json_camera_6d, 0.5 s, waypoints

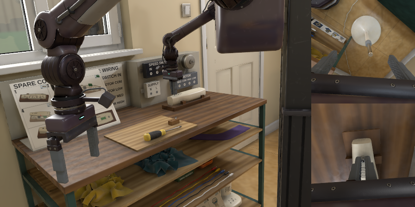R 101 -63 1523, 10 96 27, -64 -15 75, 8. L -167 131 609, 9 96 26, -33 27 -90, 110. Base. Camera 1182, -8 -96 -26
{"right": {"position": [0.101, -0.063, 1.523], "rotation": [-0.758, 0.249, -0.602, -0.645, -0.150, 0.750], "gripper": 0.008}, "left": {"position": [-0.167, 0.131, 0.609], "rotation": [0.939, 0.008, -0.345, -0.334, 0.272, -0.902], "gripper": 0.110}, "base": [0.000, 0.000, 0.000]}

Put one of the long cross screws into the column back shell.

{"right": {"position": [0.102, -0.059, 1.524], "rotation": [-0.759, 0.247, -0.603, -0.645, -0.153, 0.749], "gripper": 0.000}, "left": {"position": [-0.167, 0.131, 0.609], "rotation": [0.938, 0.007, -0.345, -0.334, 0.271, -0.903], "gripper": 0.110}, "base": [0.000, 0.000, 0.000]}
